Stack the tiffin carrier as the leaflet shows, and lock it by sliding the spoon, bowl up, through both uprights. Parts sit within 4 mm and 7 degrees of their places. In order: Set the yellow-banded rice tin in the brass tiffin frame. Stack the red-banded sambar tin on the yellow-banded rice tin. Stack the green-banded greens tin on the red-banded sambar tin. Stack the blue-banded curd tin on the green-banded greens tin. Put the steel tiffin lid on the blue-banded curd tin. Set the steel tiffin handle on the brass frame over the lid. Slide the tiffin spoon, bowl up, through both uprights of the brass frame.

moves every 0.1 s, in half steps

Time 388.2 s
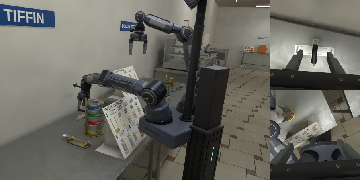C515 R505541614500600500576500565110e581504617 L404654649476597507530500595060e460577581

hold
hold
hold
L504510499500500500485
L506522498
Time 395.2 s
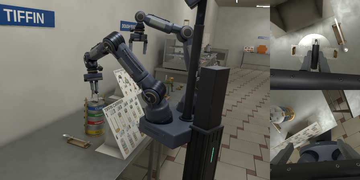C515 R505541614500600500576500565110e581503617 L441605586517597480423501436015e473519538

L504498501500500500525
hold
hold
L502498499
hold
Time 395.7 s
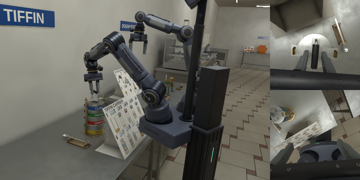C515 R505541614500600500576500565110e581503617 L441605586517597480423501436039e472520538

hold
R513504502 L504488499
R529514506 L504468499
R553526509 L501448497500496500500
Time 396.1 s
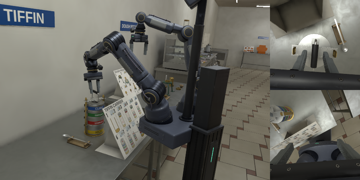C515 R507543614500600500576500565110e584503617 L441603586517596480423501436040e473519537

R576538514 L497434490497492499500
R589546518 L484448467494484495500
R594548519 L462482438491472492500
R598552518 L449516415491466490500
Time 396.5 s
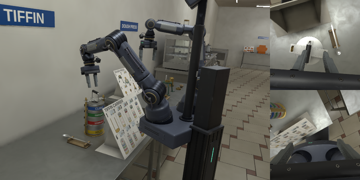C515 R525552618500600500576500565110e603500619 L437593579523595479432501427040e474518535

R596552518 L454538412491468490500
R596550518 L460558418493474492500
R589546518 L467576433496480493500
R576540514 L471590446496484495500
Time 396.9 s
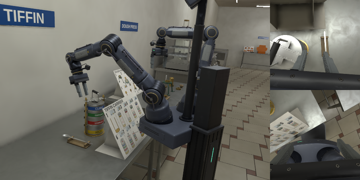C515 R544563622500600500576500565110e623501618 L428605562534592480448501415040e468524532

R551526509 L472596458497490499500e458550494
R531514505 L472600465497492499500e456556495
R513504502 L473602468499494498500
L475606472500494500500
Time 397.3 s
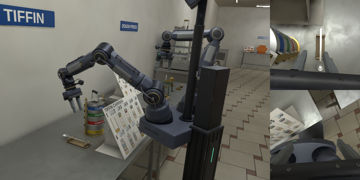C515 R552567624500600500576500565110e630502616 L421627554537591481454501411040e459535531

L477606474498494501500
R504500499 L480600477498494501500
L483596480500494500500
L490582487500496500500
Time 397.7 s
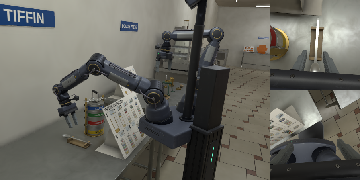C515 R552567624500600500576500565110e629502616 L416649549539590482458500409040e451550532

L496560493
L499534498
L502512499
hold
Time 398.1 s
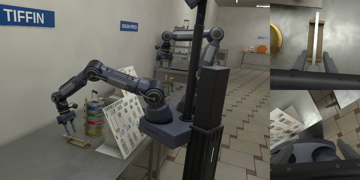C515 R552567624500600500576500565110e629502616 L416658549539590482458500409040e449557533

L503496501500500500500
hold
hold
L504498499
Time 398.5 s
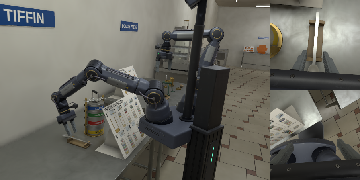C515 R552567624500600500576500565110e629502616 L416658549539590482458500409040e449557533

hold
R506498500
hold
hold
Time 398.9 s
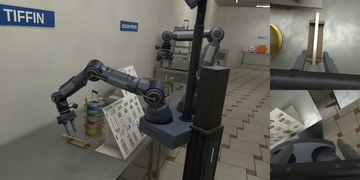C515 R552567624500600500576500565110e630502616 L416658549539590482458500409040e449557533

hold
L503514501500500500496
L503530501
L502536499
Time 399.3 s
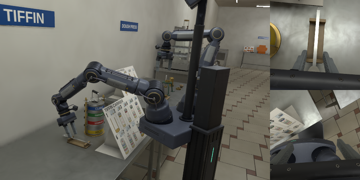C515 R552567624500600500576500565110e630502616 L416662549539590482458500409040e448559534

L500528500
L502516499
hold
hold
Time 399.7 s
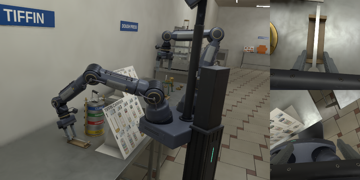C515 R552567624500600500576500565110e630502616 L416666549539590482458500409036e447562534

hold
hold
hold
L502498499500500500464
hold
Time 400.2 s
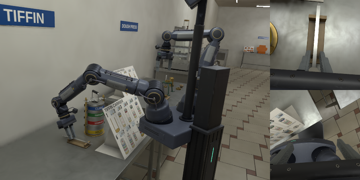C515 R552567624500600500576500565110e630502616 L416666549539590482458500409015e447562534

hold
hold
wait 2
L504488501
L504468501
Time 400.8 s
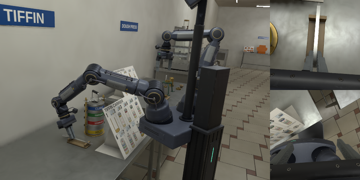C515 R552567624500600500576500565110e630502616 L416665549539590482458500409008e448562534

L505438503e511460488
L508412506500504500500
R504498499 L514398512500508500500
L521394521500510500500
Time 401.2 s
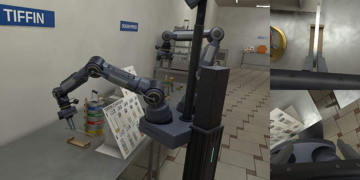C515 R552567623500600500576500565110e630503616 L417649550538591482456500410008e451550532

L526390523500512500500
L528392523499512498500
L529390525499510498500
L529392527500510500500
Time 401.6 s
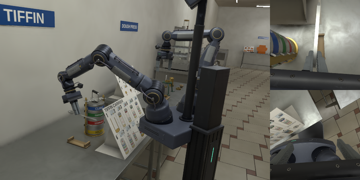C515 R552567624500600500576500565110e630502616 L422626555537590478449500414008e460535533

L535394531500514500500
L540400534499518498500
L546408540499524498500e535460504
L555416548500530500500e535462504
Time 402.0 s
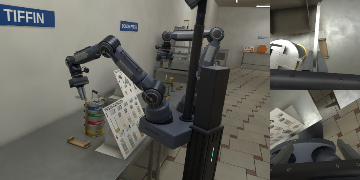C515 R552567624500600500576500565110e630502616 L430604563534590474437501422008e468523533

L563432554498538501500
L571446560497546499500
L575460565499552498500
L578476568500554500500
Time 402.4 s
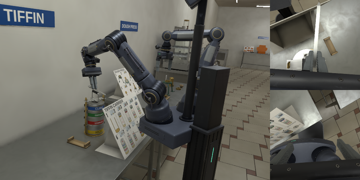C515 R552567624500600500576500565110e630502616 L444593576523590463416500447008e475517537

L580488569500558500500
L580500569500560500500
L578510570501560497500
L579514572501560497500
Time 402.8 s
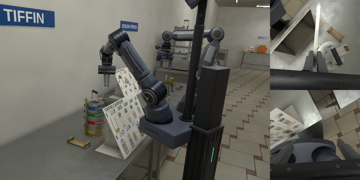C515 R552567624500600500576500565110e630502616 L461592591505590457401500488008e478515544

L579518574500562500500e500514554
L579522574500562500500
L573524574500560500500
L572528576502560499500
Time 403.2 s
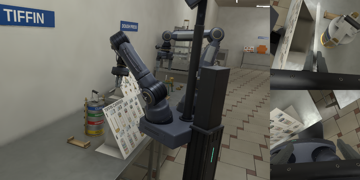C515 R552567624500600500576500565110e630503616 L477597607486590459406500533008e479519557

L570538579502560499500
L559550574500554500500
L535558560500548500500
L500560534502540499500
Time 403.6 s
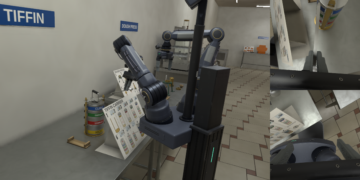C515 R552567624500600500576500565110e630503616 L489607623471590467427501568008e482525573

L477546507502528499500e481522506
L471520486
L478504482
L490498488500500500500
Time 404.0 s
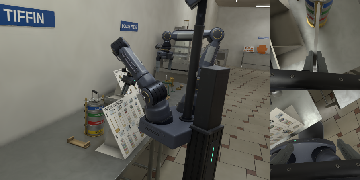C515 R552567624500600500576500565110e630503616 L484614623467590472436500577008e479527573

hold
L501498497
hold
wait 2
L499500498
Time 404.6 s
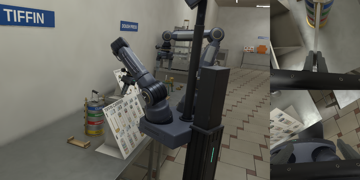C515 R552567624500600500576500565110e630503616 L484614622467590472436501577008e479527572

hold
hold
hold
L496498495
L491498490502502499500
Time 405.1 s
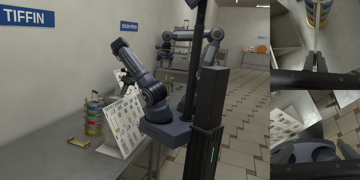C515 R552567624500600500576500565110e630503616 L483614622467590472436501577008e479527572

L488498487
L488498487
L488498487
L488498487
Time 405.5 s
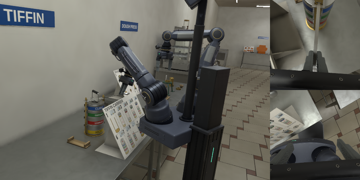C515 R552567624500600500576500565110e630503616 L480614619467590473436500577008e477526569

L488498487
L490500488
L493500492
L499498496
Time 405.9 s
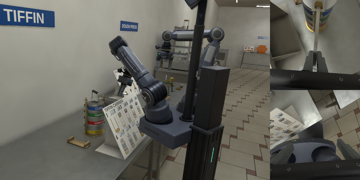C515 R552567624500600500576500565110e630503616 L478614617467590473436500577008e477525567

hold
hold
hold
L486498488
L471498473501500502500
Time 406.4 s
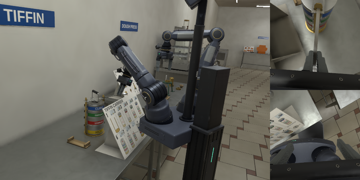C515 R552567624500600500576500565110e630503616 L476614616467590473436500577008e476525566

L457498461
L451498457
L446500454
L446498454e486494454
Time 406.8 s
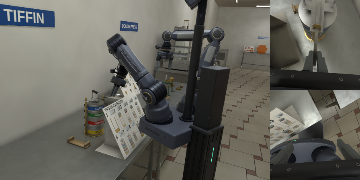C515 R552567624500600500576500565110e630503616 L465614607467590473436500577008e475522557

L454498460
L462498466
L473498475
L482498483
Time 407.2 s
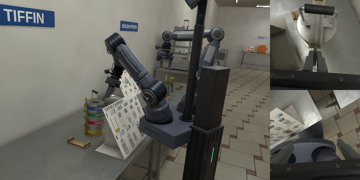C515 R552567624500600500576500565110e630503616 L458614601467590473437500577008e473521550

L488498487
L488498489
L493498492
hold
